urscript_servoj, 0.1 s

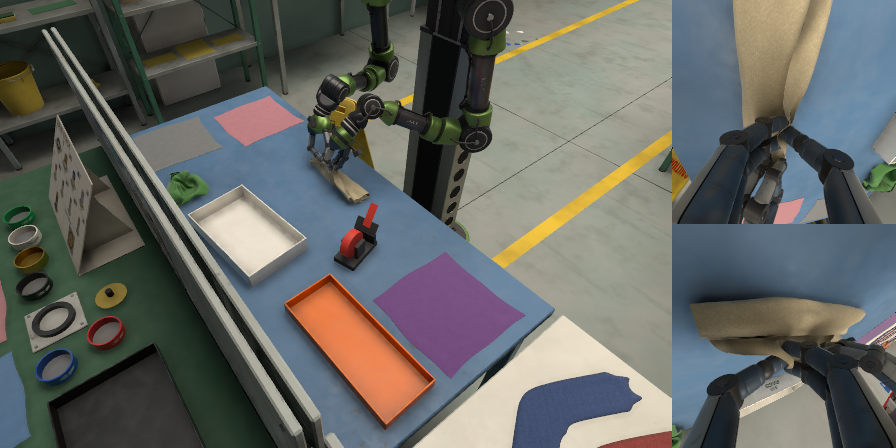R joints -20 -22 129 -16 -73 -80, 421 -68 57, 39 58 -72, -48 79 38, 0, tips 0 -4 141, 12 6 144, -12 6 144. L joints -39 -13 125 -26 -65 -135, 424 0 66, 23 -21 -95, 97 4 23, 0, tips 0 5 146, 12 -5 148, -12 -4 147. Torso joints 598. Base. Camera 1062 915 944, -40 -57 -72, -80 60 -3
servoj([-0.3492, -0.3825, 2.2569, -0.2867, -1.2794, -1.4030]) # right
rq_move(255) # right
set_thumb([0.000, -0.004, 0.141]) # right
set_index([0.012, 0.006, 0.144]) # right
set_middle([-0.012, 0.006, 0.144]) # right
servoj([-0.6747, -0.2223, 2.1892, -0.4591, -1.1276, -2.3542]) # left
rq_move(255) # left
set_thumb([0.000, 0.005, 0.146]) # left
set_index([0.012, -0.005, 0.148]) # left
set_middle([-0.012, -0.004, 0.147]) # left
set_torso([0.598])
set_base([0.000, 0.000, 0.0000])

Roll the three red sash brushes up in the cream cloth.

servoj([-0.3667, -0.4408, 2.2638, -0.3160, -1.1771, -1.3530]) # right
set_thumb([0.000, 0.006, 0.136]) # right
set_index([0.012, -0.004, 0.140]) # right
set_middle([-0.012, -0.004, 0.140]) # right
servoj([-0.7587, -0.2939, 2.1936, -0.6434, -1.0367, -2.1878]) # left
rq_move(254) # left
set_thumb([0.000, -0.013, 0.137]) # left
set_index([0.012, 0.012, 0.140]) # left
set_middle([-0.012, 0.009, 0.141]) # left
set_base([0.000, 0.000, -0.0001])
